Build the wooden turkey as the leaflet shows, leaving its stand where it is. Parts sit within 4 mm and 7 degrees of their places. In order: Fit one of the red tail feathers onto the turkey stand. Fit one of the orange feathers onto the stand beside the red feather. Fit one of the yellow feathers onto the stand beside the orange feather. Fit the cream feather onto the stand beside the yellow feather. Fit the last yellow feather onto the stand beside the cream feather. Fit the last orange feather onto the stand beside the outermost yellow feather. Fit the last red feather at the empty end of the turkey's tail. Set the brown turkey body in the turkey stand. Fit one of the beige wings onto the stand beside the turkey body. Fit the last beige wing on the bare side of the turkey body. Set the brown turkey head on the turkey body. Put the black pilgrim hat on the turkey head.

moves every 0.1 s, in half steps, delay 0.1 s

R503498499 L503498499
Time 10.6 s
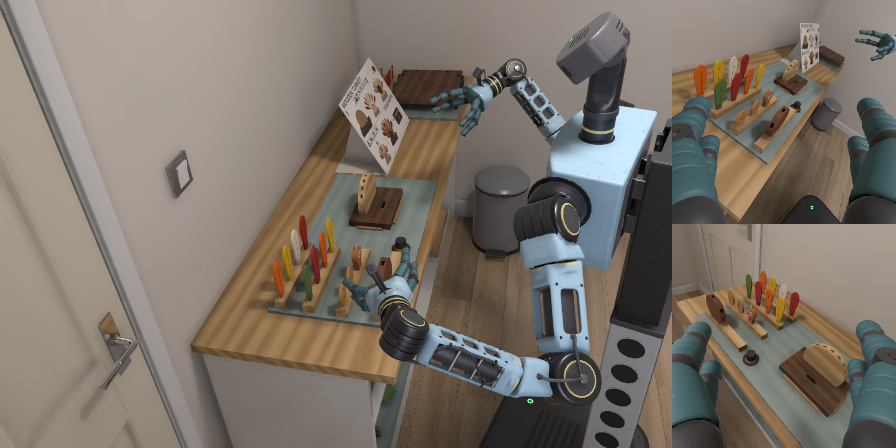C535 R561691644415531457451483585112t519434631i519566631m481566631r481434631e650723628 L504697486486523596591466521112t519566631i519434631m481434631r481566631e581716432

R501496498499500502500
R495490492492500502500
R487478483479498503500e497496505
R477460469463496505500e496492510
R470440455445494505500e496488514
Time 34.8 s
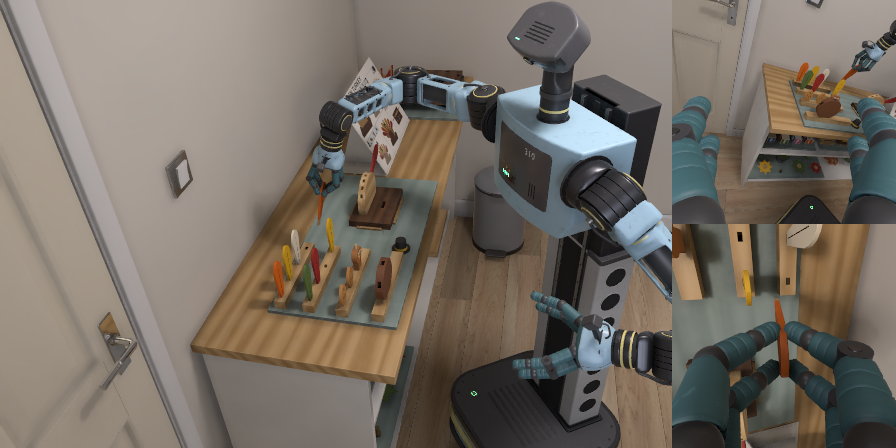C535 R470720613473596502407474526001t519491630i519508630m481507630r481490630e536674664 L567697440416523550541466584112t519566631i519434631m481434631r481566631e658716466

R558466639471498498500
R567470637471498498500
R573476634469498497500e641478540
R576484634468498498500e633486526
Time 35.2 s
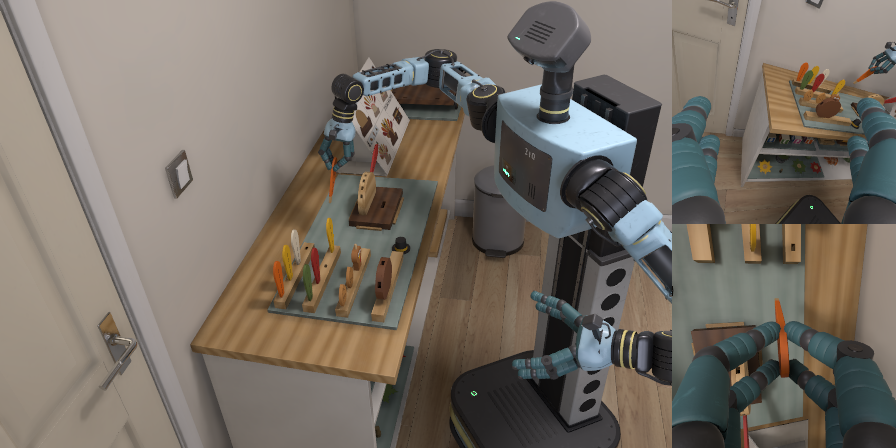C535 R479715635475596485406480529001t519491630i519508630m481507630r481490630e559669677 L567697440416523550541466584112t519566631i519434631m481434631r481566631e658716466

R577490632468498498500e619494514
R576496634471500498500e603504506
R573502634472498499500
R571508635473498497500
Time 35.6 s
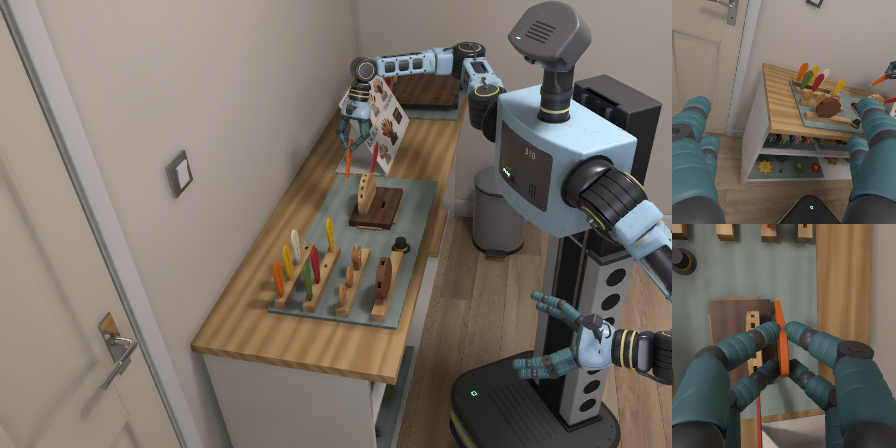C535 R491713657475592468406485531001t519491630i519508630m481507630r481490630e579667680 L567696440416523550541466585112t519566631i519434631m481434631r481566631e658716466

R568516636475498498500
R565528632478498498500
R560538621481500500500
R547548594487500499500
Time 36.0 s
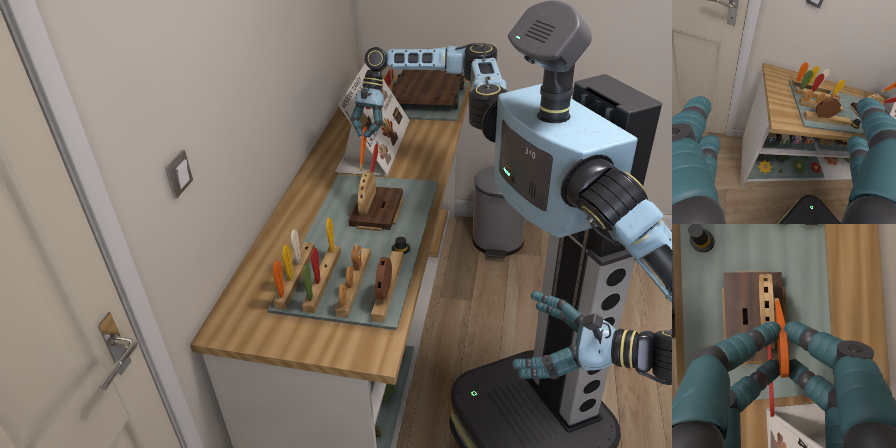C535 R502716678476586455406490532001t519491630i519508630m481507630r481490630e588669680 L567696440416523550541466585112t519566631i519434631m481434631r481566631e658716466

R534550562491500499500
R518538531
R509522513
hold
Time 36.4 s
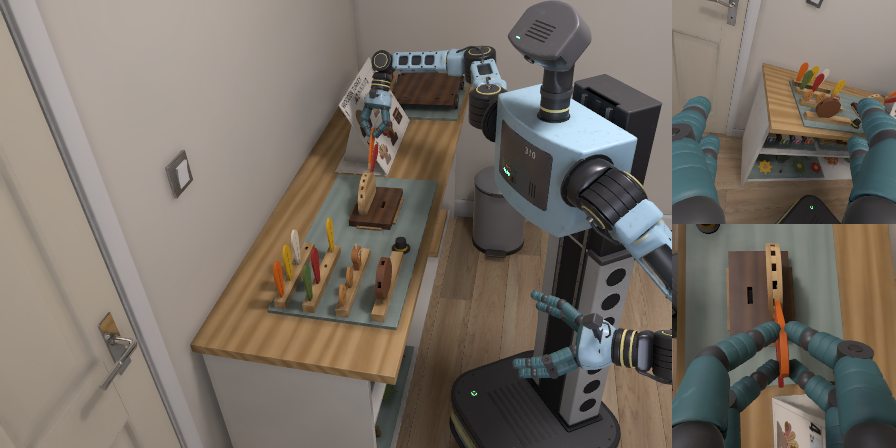C535 R508723688476583450406492532001t519491630i519508630m481507630r481490630e588671680 L567696441416523550541466585112t519566631i519434631m481434631r481566631e658716466

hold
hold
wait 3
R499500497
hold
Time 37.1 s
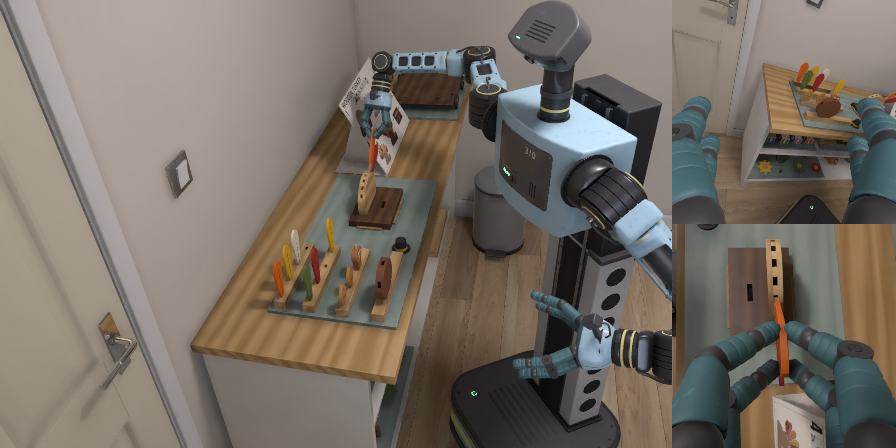C535 R508723688476584450406493532001t519491630i519508630m481507630r481490630e588671680 L567696440416523550541466585112t519566631i519434631m481434631r481566631e658716466

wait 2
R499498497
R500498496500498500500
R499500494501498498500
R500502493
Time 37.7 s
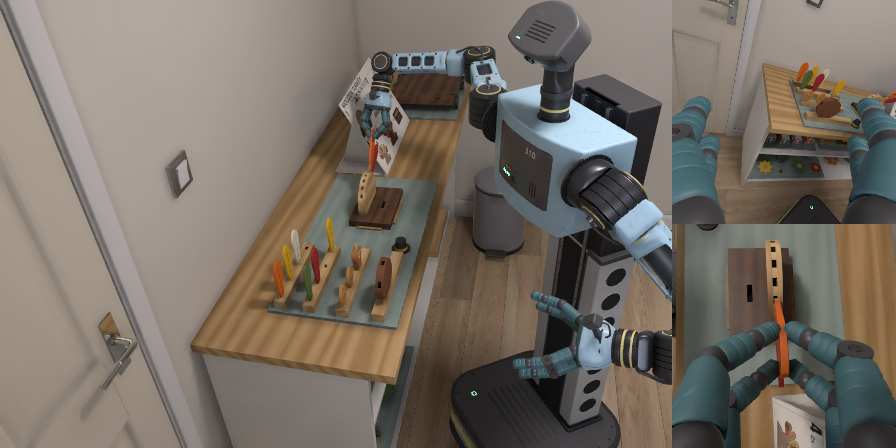C535 R507723688477584450406493532001t519491630i519508630m481507630r481490630e588671680 L567696440416523550541466585112t519566631i519434631m481434631r481566631e658716466

R498506492
R499508490
R498510489
R498510489
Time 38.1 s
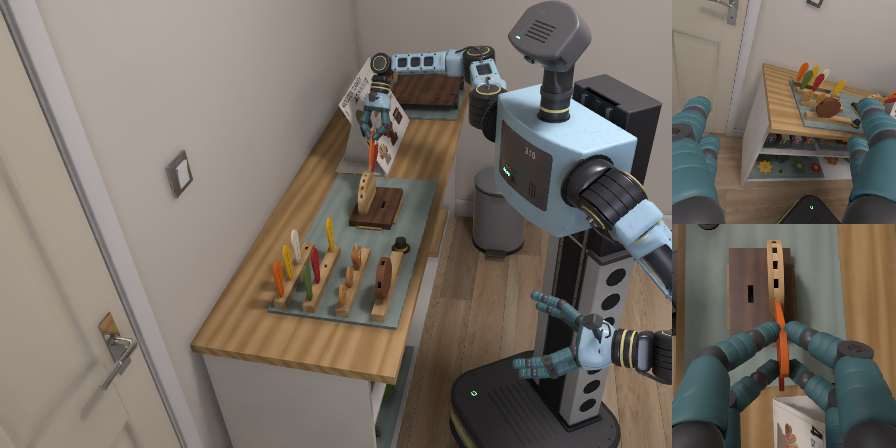C535 R507724687478584451405493531001t519491630i519508630m481507630r481490630e587671680 L567696440416523550541466585112t519566631i519434631m481434631r481566631e658716466

R498512489
R498512489
R499510490
R499510490t500509496i500487495m500487494
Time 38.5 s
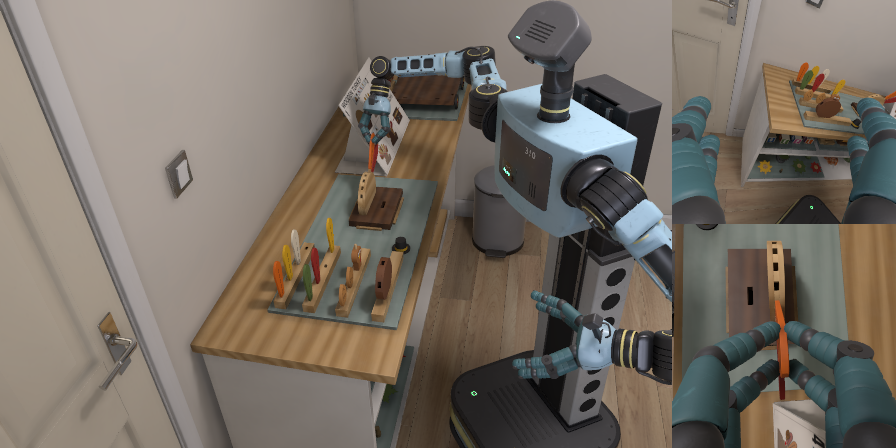C535 R507726685478584451405493531001t519491630i519508630m481507630r481490630e587671680 L567696440416523550541466585112t519566631i519434631m481434631r481566631e658716466

R499510490
R498510492
hold
hold
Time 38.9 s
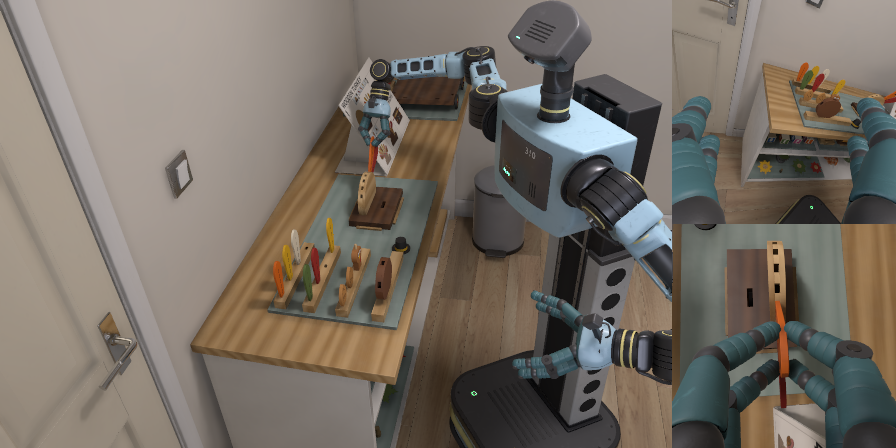C535 R506728684477584451405493532001t519491630i519508631m481507630r481490630e588671680 L567696440416523550541466585112t519566631i519434631m481434631r481566631e658716466

hold
Rt500508497i500489495m500489495r500510496
R499500497t500503499i500495498m500495498r500504498
Rt500499500i500501500m500501500r500499500
R499498497t500497500i500503500m500503500r500497500
R500496500t500495500i500505500m500505500r500496500
R502492504t500489500i500513499m500513500r500489500
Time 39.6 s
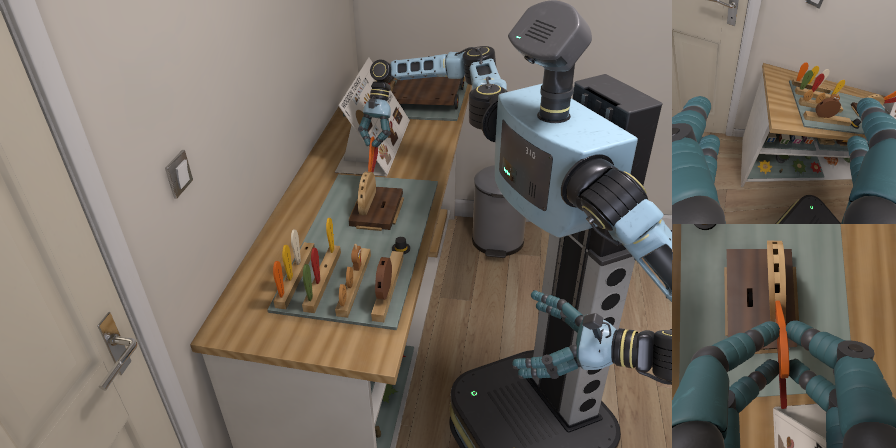C535 R506728684477584451405493531004t519489630i519510631m481509631r481488630e588671680 L567696441416523550541466585112t519566631i519434631m481434631r481566631e658716466

R504484512t500491501i500511500m500511501r500491501
R506474516r500494501
R507452512504500500500i500503500
R506434499507500500500
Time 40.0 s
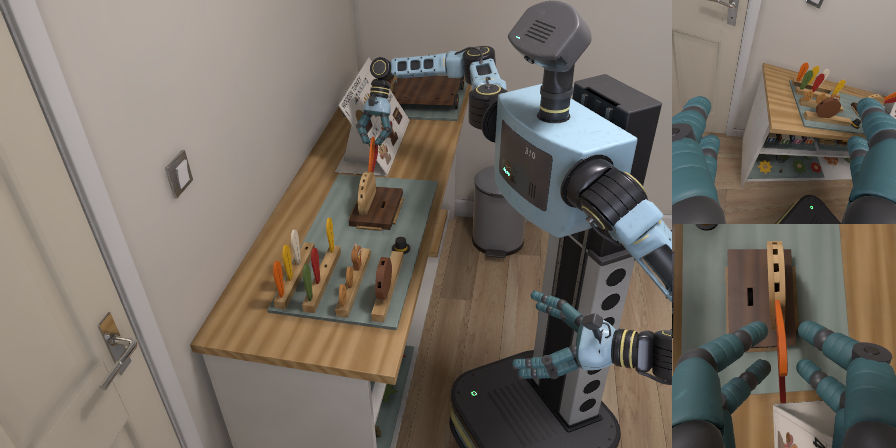C535 R507726685477584451405493531024t519479631i519520631m481520631r481480631e588671680 L567696440416523550541466585112t519566631i519434631m481434631r481566631e658716466

R495422466513500501500m500501500e521490497
R484426433516502501500
R469448400521502501500
R459474379525502502500
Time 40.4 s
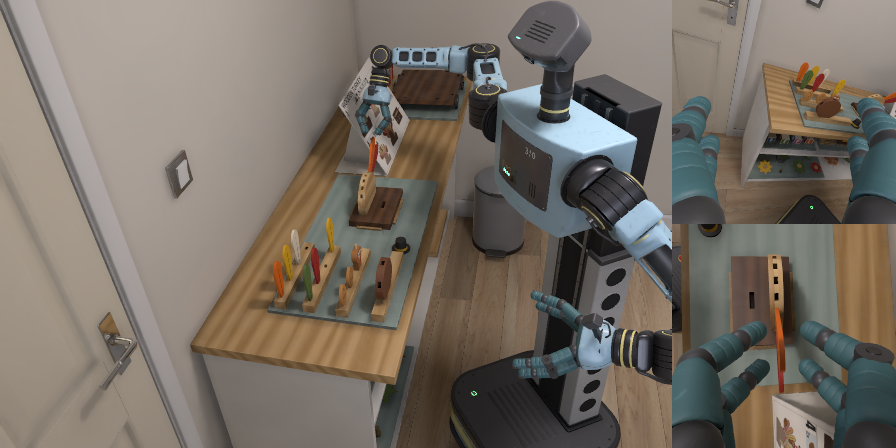C535 R506715682477587456405491531025t519479631i519521631m481521631r481479631e590669679 L567696441416523550541466585112t519566631i519434631m481434631r481566631e658716466

R450496366527502503500
R446512361529502502500
R444522360531502503500
R444530360531502503500
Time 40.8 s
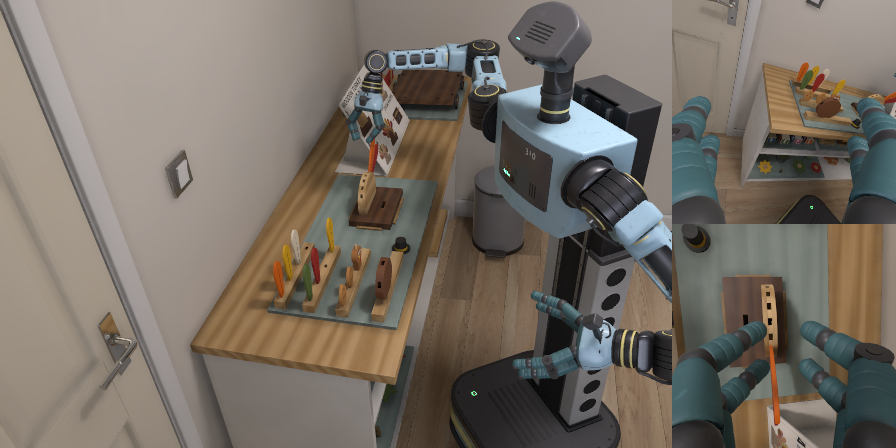C535 R499713662476593470406486531026t519479631i519521631m481521631r481479631e588666679 L567696440416523550541466585112t519566631i519434631m481434631r481566631e658716466

R444534360531502503500
R443534362531502503500
R443534362531502503500
R444536365531502503500
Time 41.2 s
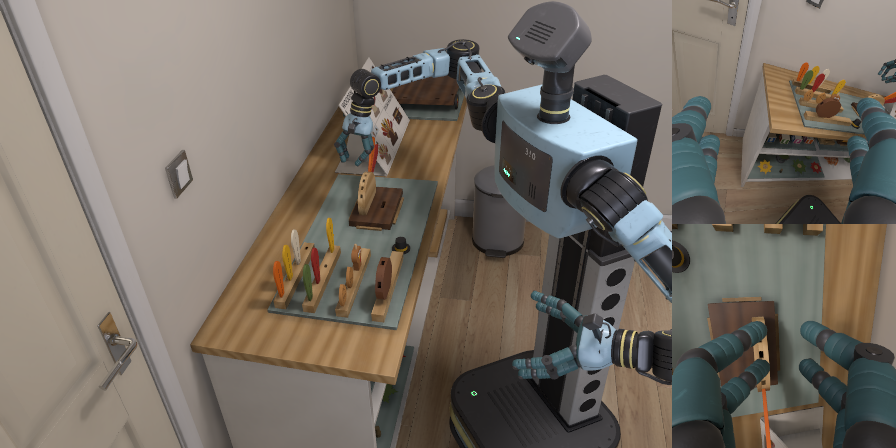C535 R490718640476596489406480529026t519479631i519521631m481521631r481479631e572666679 L567696440416523550541466585112t519566631i519434631m481434631r481566631e658716466

R444538365530502505500
R446538366528502504500e346550426
R446542369526502504500
R451546376524502503500
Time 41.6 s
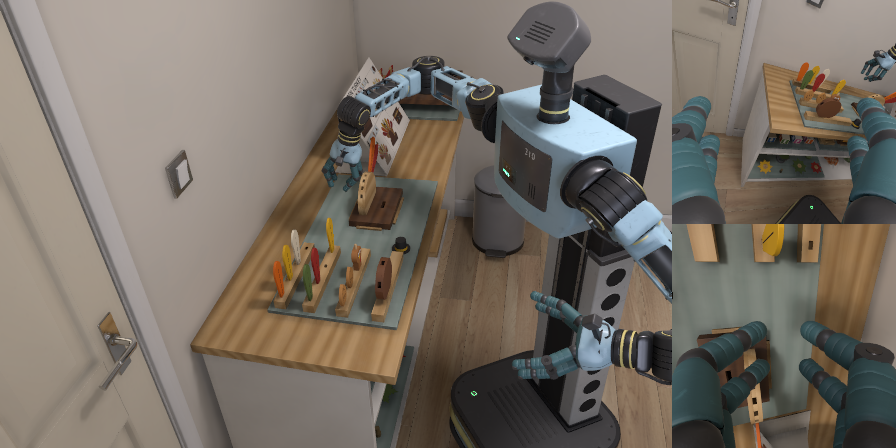C535 R480724619475597506407474526026t519479631i519521631m481521631r481479631e547673671 L567697440416523550541466585112t519566631i519434631m481434631r481566631e658716466

R460546399518502502500
R473540423512500503500
R485526457506500502500
R494514480
